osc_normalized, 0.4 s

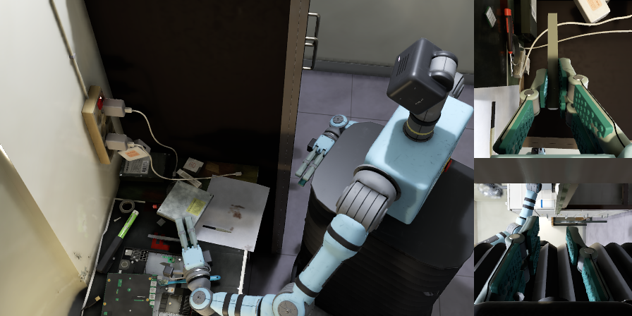R 286 -8 699, -1 100 0, -1 0 -100, 32. L 458 357 782, 76 -64 -4, 4 -2 100, 11. Camera -108 881 2258, 32 -45 -83, -82 -57 -2

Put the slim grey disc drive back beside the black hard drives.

[0.000, 0.000, 0.000, 0.000, 0.000, 0.000, 0.46, 0.412, 0.236, -0.039, 0.018, 0.036, 0.361, 1.00]
